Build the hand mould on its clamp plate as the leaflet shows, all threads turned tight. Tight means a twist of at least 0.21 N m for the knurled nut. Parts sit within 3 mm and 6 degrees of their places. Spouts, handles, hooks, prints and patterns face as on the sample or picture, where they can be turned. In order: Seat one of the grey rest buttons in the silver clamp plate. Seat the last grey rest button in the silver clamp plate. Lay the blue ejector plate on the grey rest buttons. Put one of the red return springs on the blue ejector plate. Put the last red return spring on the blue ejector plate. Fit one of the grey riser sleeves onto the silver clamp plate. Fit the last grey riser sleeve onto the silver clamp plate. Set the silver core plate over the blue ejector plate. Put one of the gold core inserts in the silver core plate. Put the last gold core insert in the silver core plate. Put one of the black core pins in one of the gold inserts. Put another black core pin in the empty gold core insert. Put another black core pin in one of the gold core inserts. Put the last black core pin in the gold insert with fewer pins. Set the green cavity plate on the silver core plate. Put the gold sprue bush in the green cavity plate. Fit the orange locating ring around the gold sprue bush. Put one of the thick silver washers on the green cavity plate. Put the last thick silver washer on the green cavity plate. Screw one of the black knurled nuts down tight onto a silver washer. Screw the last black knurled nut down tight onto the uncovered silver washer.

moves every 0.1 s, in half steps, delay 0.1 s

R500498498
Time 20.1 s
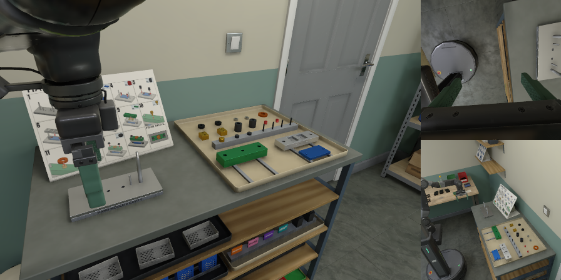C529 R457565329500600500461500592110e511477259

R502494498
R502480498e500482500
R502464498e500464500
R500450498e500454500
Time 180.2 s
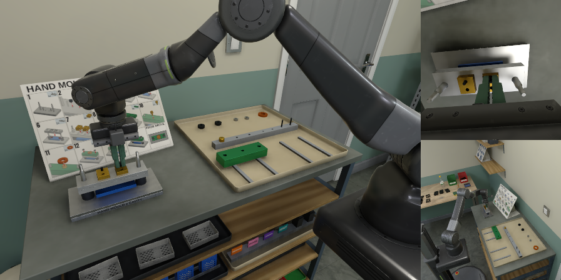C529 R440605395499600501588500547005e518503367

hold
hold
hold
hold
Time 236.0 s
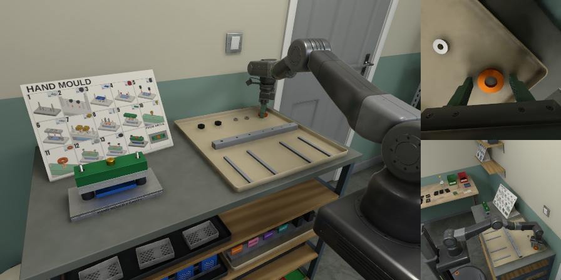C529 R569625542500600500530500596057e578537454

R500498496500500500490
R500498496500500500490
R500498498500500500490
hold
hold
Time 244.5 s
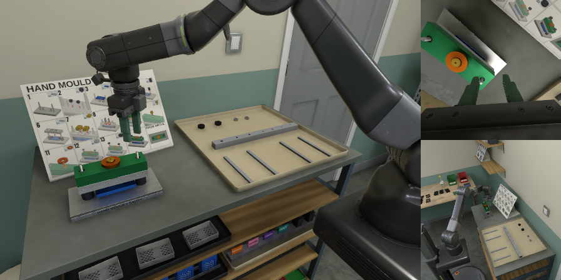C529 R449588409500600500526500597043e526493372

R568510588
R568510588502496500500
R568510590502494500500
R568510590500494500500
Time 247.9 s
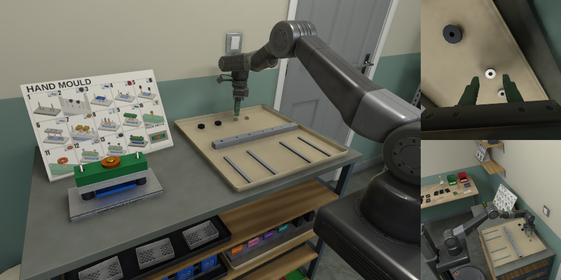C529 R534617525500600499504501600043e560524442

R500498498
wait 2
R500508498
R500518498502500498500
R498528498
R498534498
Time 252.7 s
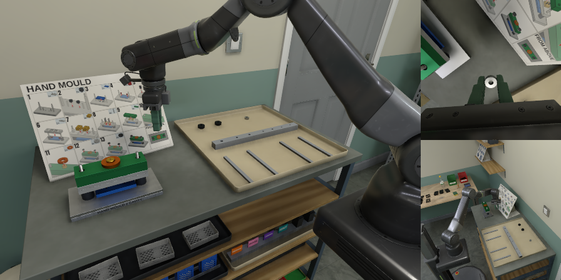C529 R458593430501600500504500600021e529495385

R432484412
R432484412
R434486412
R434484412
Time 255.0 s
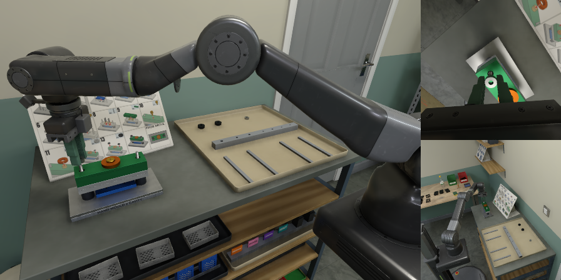C529 R420593382501600500503500600021e509519360

R502522500
R504522500
R504516500
R502508498
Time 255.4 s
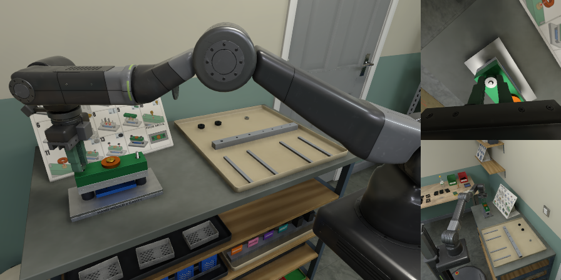C529 R420598382501600500503500600021e508522360

R502504498500500500510
hold
hold
hold
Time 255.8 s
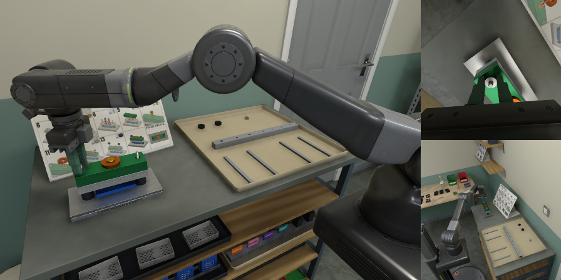C529 R420600382501600500503500600029e507523360

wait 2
R504482500
R506462502
R516434514
R530426530500500500511
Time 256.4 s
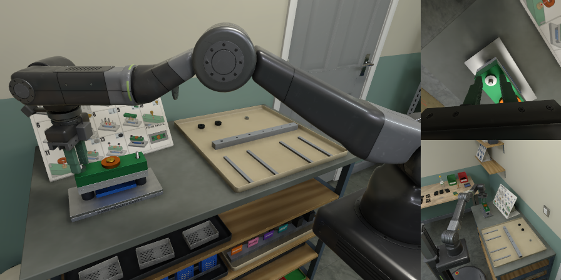C529 R420596382501600500503500600031e508521360

R550448556
R568486576
R578506586
R578510586
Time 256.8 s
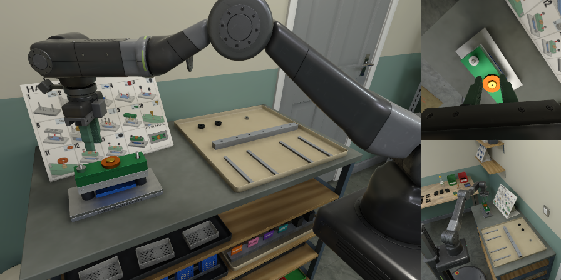C529 R429587393501600500503500600031e515508365

R578508584
R578508584
R578508584
R576510586
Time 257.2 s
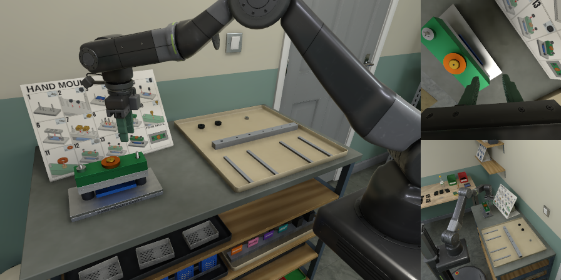C529 R445589412501600500503500600042e523498375

R576510586
R576508586
R578508584
R578508584500500502500
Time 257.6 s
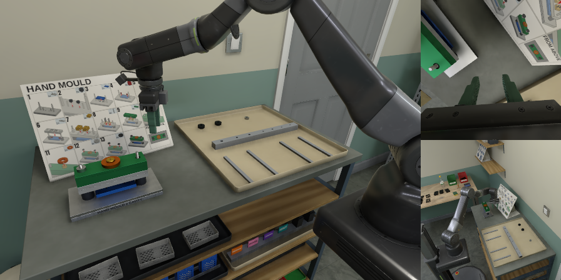C529 R461592430501600500503500600042e531493384

R578510586
R576508586
R576508586
R576508586
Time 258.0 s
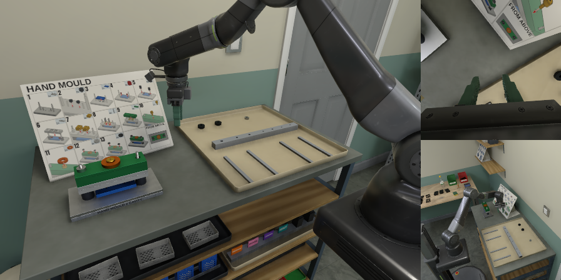C529 R477594449500600499503501600042e538491394

R578510584
R578510584
R576510586
R576510586
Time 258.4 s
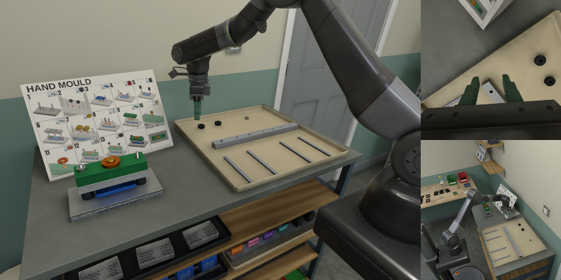C529 R493596467500600499503501600042e544492405

R578510584
R576508584502502500500
R576508586
R576510586
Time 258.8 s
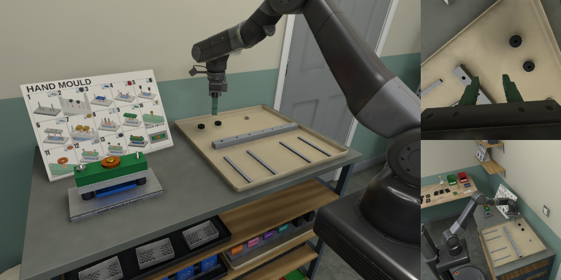C529 R509599485500600500503500600042e551495416

R576510586500500500500
R576510584
R576508584
R576510584
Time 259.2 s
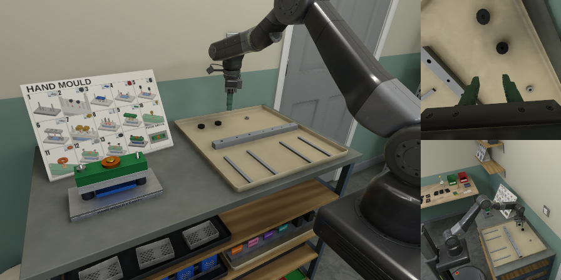C529 R525601504500600500504500600042e557502427

R576512584
R574518582
R562540570
R548560554
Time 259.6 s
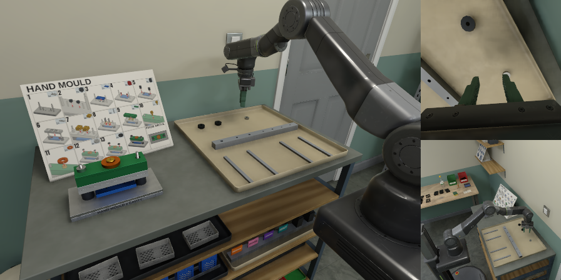C529 R541604522500600499504501600042e565512439

R528560530
R512544510
R502522498
hold
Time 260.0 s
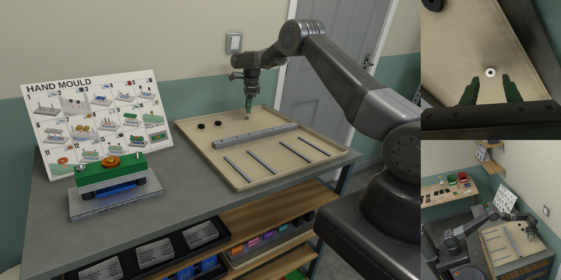C529 R547616530500600499504501600042e567524446

R498500498
hold
R500500498
R500506498
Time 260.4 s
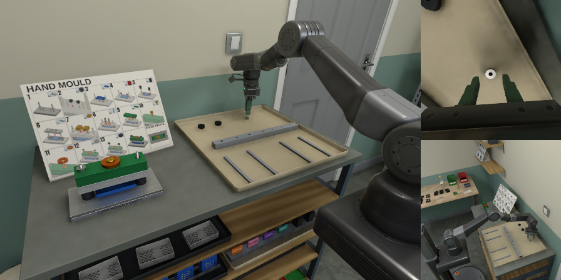C529 R547617530500600500504500600042e567524446

R498514498
R498528498
R498534498
R500528498
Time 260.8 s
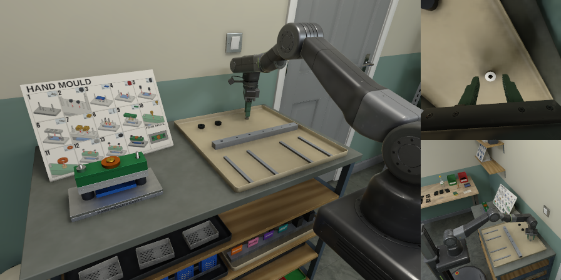C529 R547621530500600500504500600042e566526446

R500518498
hold
hold
hold
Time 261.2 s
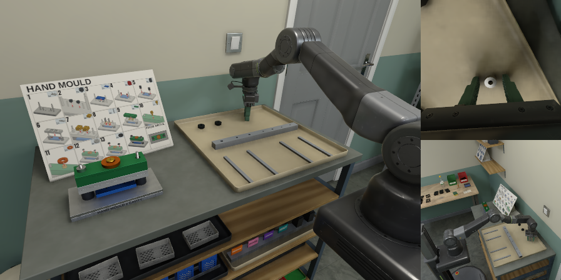C529 R547625530500600500504500600042e566529447

R500498498500502500460
R500498498500502500460
R500498498500500500460
R502498498500500500473
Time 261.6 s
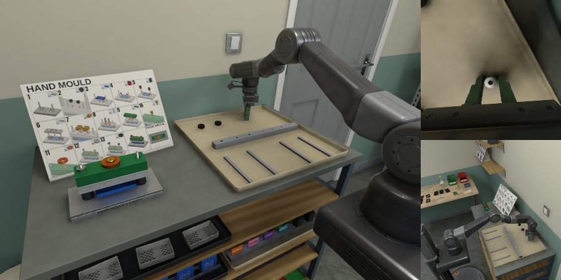C529 R547625530500600500505500600021e566529447

hold
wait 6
R500498496
R498498496
hold
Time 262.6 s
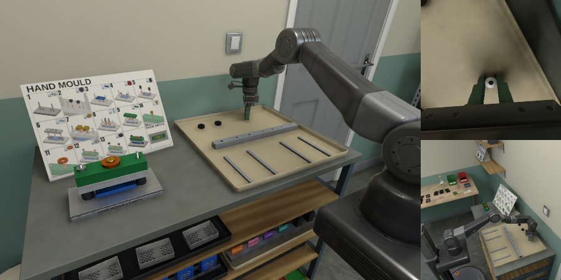C529 R547625530500600500505500600021e566529447

R498500498
hold
hold
R500484496
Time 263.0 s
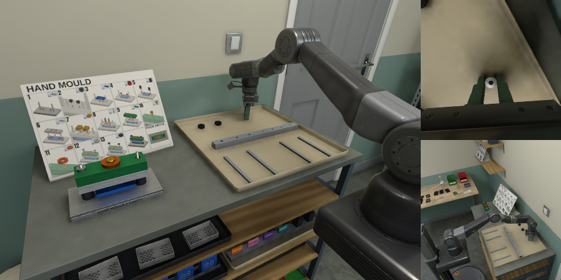C529 R547625530500600500505500600021e566529447

R500464496
R494434488
R484418474
R466418452
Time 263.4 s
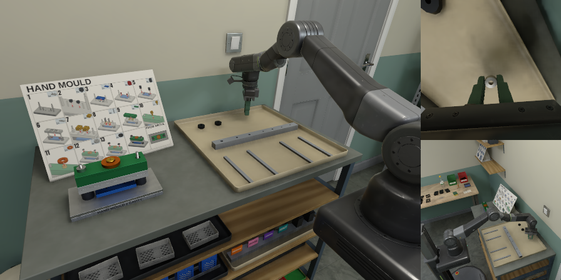C529 R545616528500600500505500600021e566524445

R452438432500498500500
R442462418
R438476414
R438484412
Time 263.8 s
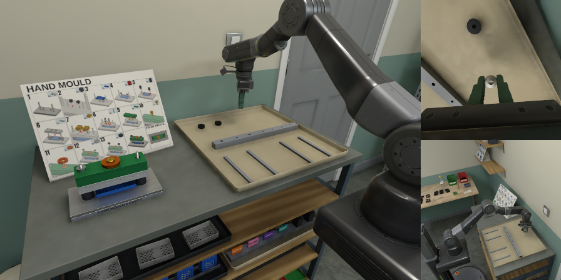C529 R535605514500600500504500600021e563508435

R438484412
R438484410
R436484410
R438484412
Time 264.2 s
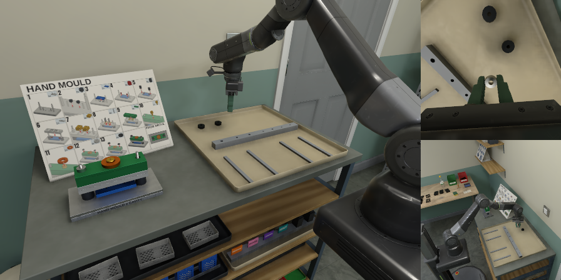C529 R522602495500600500504500600021e557498424

R438484412
R438484412
R438484412
R438484412
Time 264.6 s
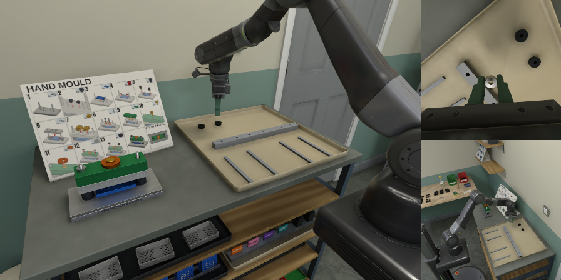C529 R508599477500600500504500600021e551491412

R438484412
R438484412
R438484412
R438484412
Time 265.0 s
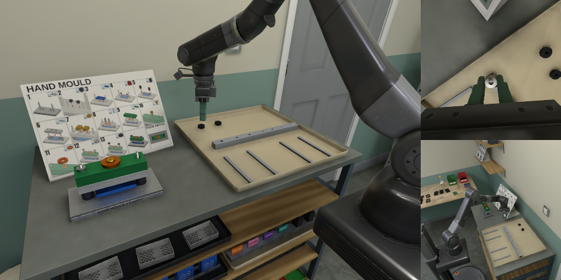C529 R494596458500600500504500600021e546487401

R440484412
R440484412
R440484412
R438484412
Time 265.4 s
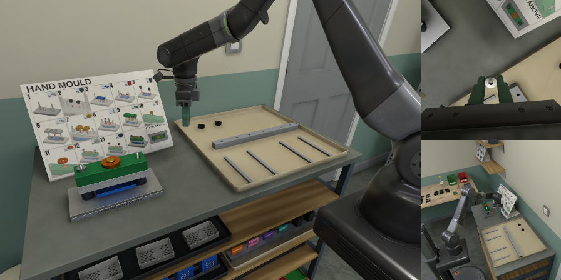C529 R481593440500600500504500600021e542485390

R438484412
R440484412500498500500
R440484412
R440484412
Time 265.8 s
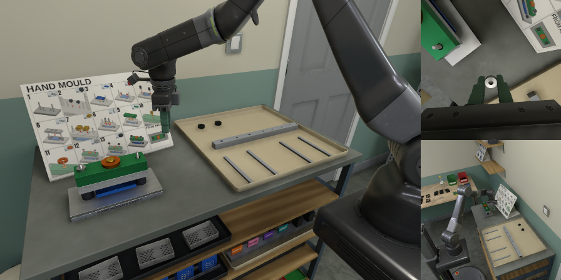C529 R467590421501600500503500600021e537485380

R440486414
R442496418
R450510428
R470522454
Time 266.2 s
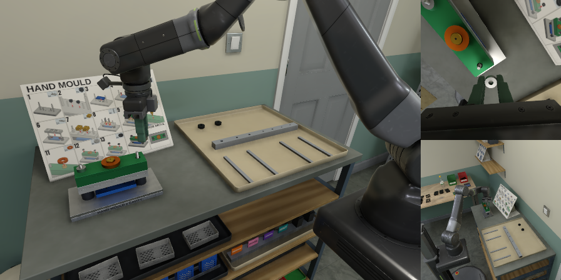C529 R454589403501600500503500600021e531488371

R490528480
R500520496
hold
hold
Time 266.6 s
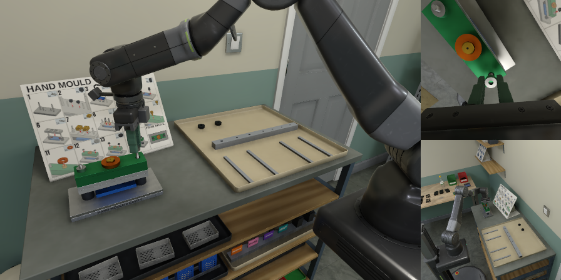C529 R451593399500600500503500600021e527491368

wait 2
R504498500
R506498502
hold
R504496500
hold
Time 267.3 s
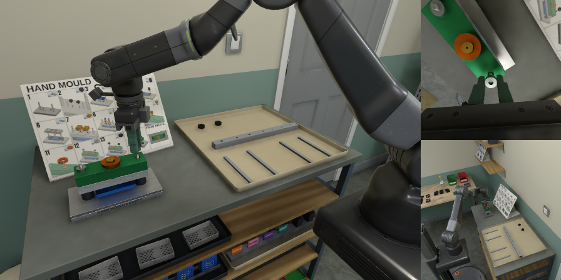C529 R451593399500600500503500600021e527491368

hold
R502504498
R502512498498500502500
R502520498
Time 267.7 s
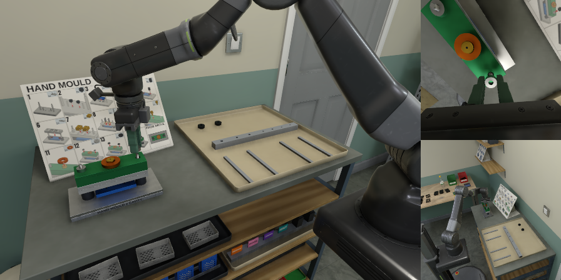C529 R451594399500600500503500600021e527491368

R502522500
R502520500
R502516500
R502508500
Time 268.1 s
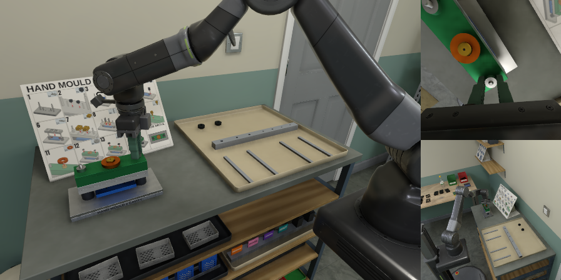C529 R451599399500600499503501600021e526493369

R502502498500500500510
hold
hold
hold
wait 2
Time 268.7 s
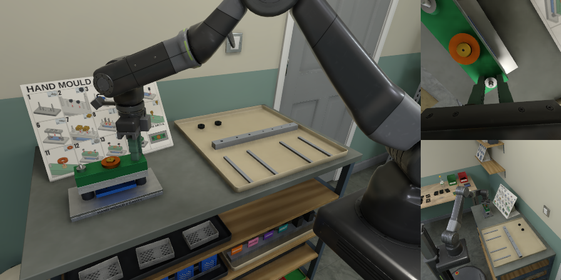C529 R451600399500600499503501600021e525494369

hold
hold
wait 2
R502484500
R504464502
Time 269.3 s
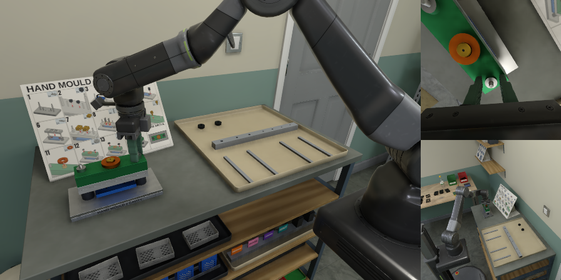C529 R451600399500600499503501600031e525494369

R508438512500496500500
R516428526500492500521
R526454556500484500500
R536488584500476500500
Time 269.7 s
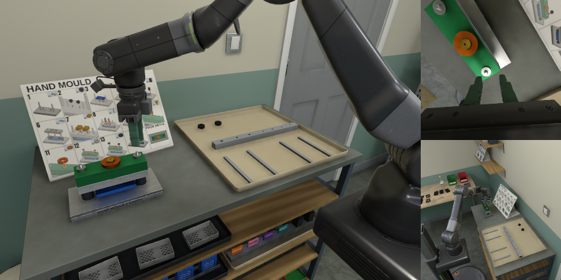C529 R453587403500600499499501600031e529489370

R542510598500472500500
R542514598502470500500
R542516596502472500500
R542516596500472500500
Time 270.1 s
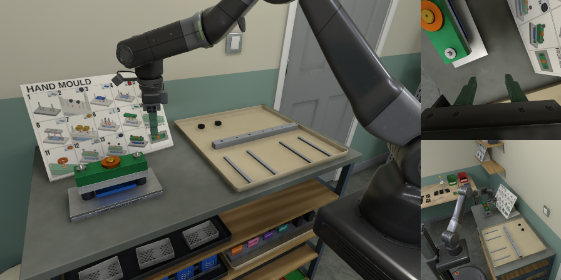C529 R461590424500600500478500598052e532489379

R544516596500472500500
R544514596502472500500
R542514596502472502500
R542516596500472502500
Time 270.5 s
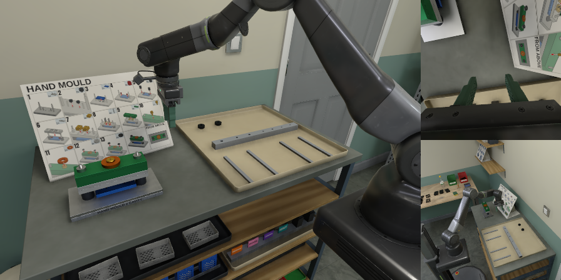C529 R470593444500600500459500591052e534492391

R542514598500470500500
R542514596502470500500
R542516596502472500500
R542516596500472500500
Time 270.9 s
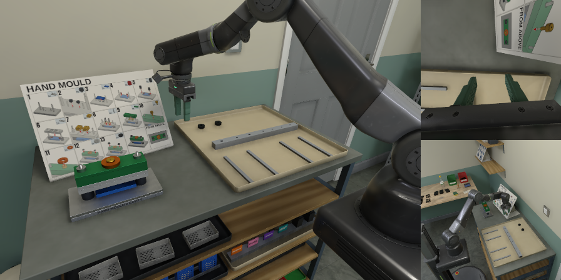C529 R478597465500600500440500580052e536498403

R542514596500472500500
R542516596502472500500
R542520594502472500500
R540526590500474500500
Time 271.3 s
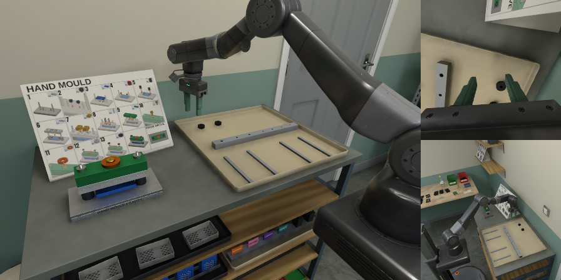C529 R486601486500600500425501566052e538507415

R534546574500478500500
R526564554502484502500
R514560528502490502500
R506540510
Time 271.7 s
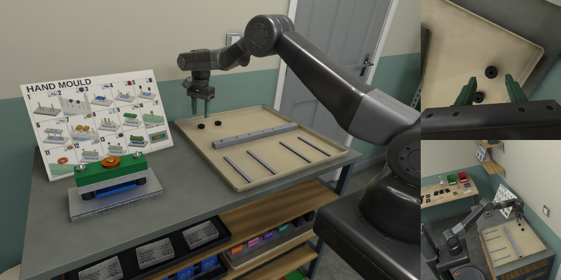C529 R493612500500600499416500554052e540520426

R502520500
hold
hold
hold
hold
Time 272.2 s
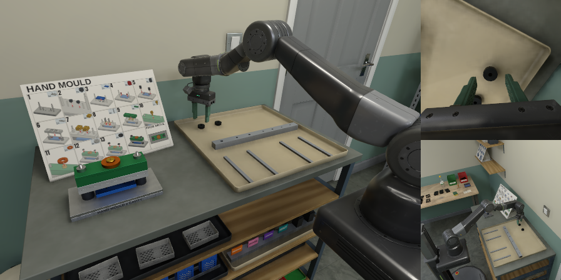C529 R493616501500600500415500553052e539524427

hold
R500498498
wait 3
R504502498500490500500
R504508498500478500500
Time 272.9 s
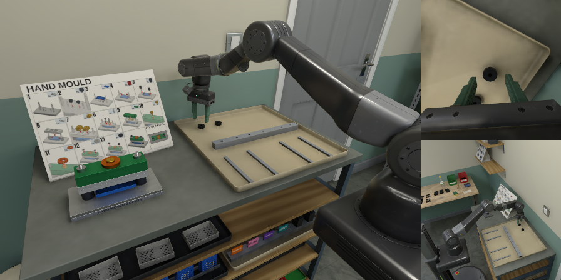C529 R493616501500600500415500553052e539524427

R504512498500472500500
R504514498500472500500
R504522498500476500500
R502530500500484500500
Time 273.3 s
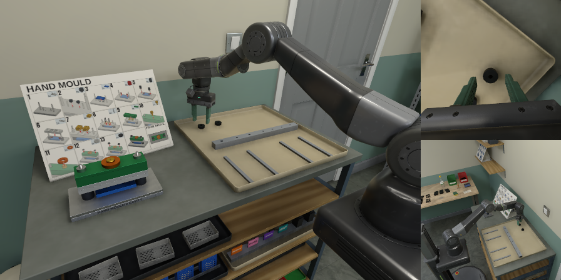C529 R493618501500600500407500537052e539525428

R502528500500492500500
R502520498
R502510498
R502502498502500500500
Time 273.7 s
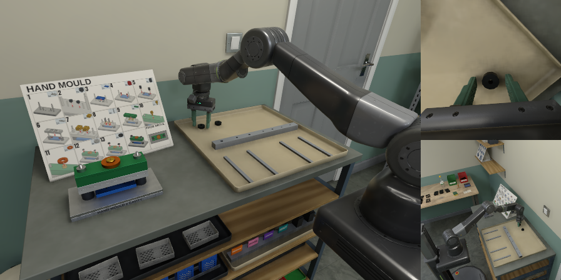C529 R493624501500600500405500530052e538528428

hold
R502498498500500500460
R502498500500500500460
R502498500500500500460
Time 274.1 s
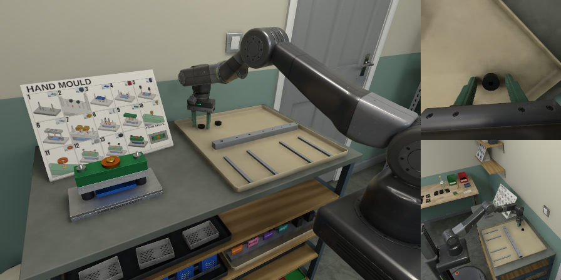C529 R493625501500600500405500530052e538528428

R502498498500500500461
R502498498
hold
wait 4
R502482498
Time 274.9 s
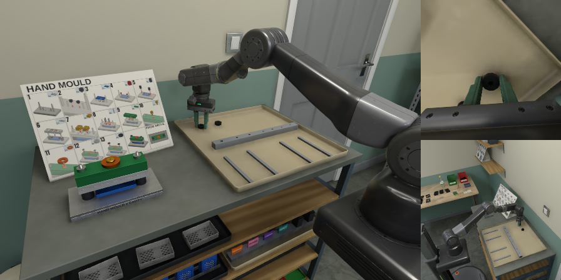C529 R493625501500600500405500530030e538528428

R500462496
R496432488500496500500
R488416474500492500500
R472418450500484500500
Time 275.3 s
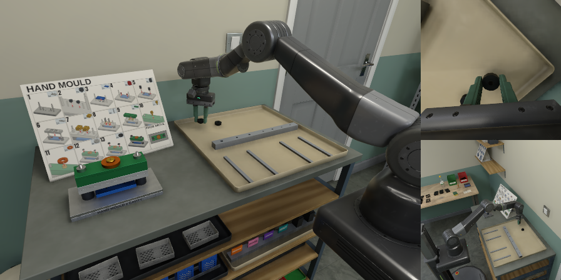C529 R492615499500600500404500528030e539524427

R458438428500478500500
R450460416500474500500
R446474410500472500500
R444480406500470500500
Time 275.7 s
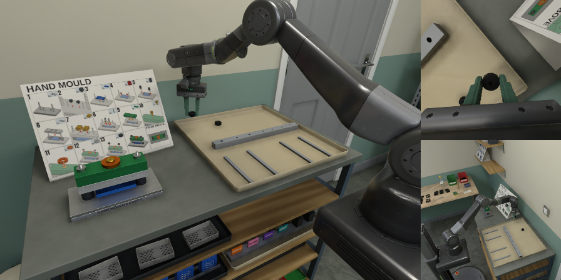C529 R483604484500600501401500512030e537512417

R444480406500470500500
R446482406498470500500
R446482408498470500500
R446482408500470502500
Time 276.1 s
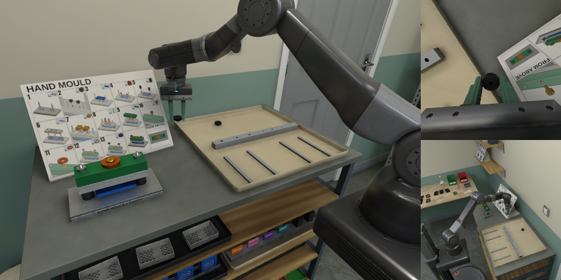C529 R471600464501600500401501490030e532506405

R446480408500472502500
R446480408500472500500
R446482408498470500500
R444480406500470500500
